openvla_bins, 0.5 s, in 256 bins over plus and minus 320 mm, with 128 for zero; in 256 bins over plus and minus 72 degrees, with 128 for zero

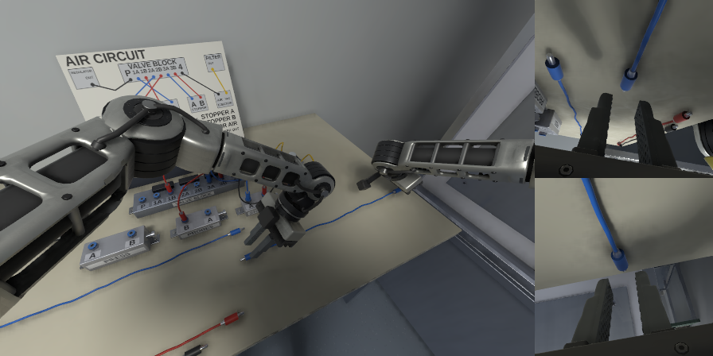R 404 17 596, 61 32 72, -42 -64 64, 24. L -33 158 452, -61 73 31, 44 63 -64, 24. Base. Head 0 45. Camera 475, 0 -71 -71

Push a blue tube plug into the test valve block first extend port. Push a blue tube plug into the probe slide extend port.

128 134 135 130 130 126 55 127 135 135 127 126 130 55 128 128 128 128 128
